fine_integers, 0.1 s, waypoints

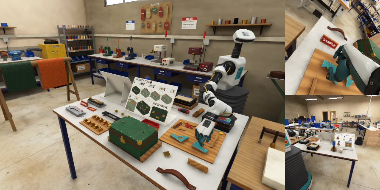R 359 -814 878, 0 1 -100, 14 -99 -1, 20, tips 17 22 107, 17 71 108, 7 44 74, -10 41 66, -21 40 59. Base. Camera 758 -1499 1457, -77 52 -37, 56 83 0
35892,-81436,87775,-31245,-2138,-14,1986,1701,2242,10701,1671,7098,10790,652,4359,7401,-984,4057,6580,-2102,3963,5916,0,0,0

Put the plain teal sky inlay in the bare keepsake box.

35671,-81719,87500,-31302,-2114,-7,1967,1699,2248,10699,1666,7101,10785,653,4359,7411,-987,4055,6495,-2168,3942,5844,21,1,3
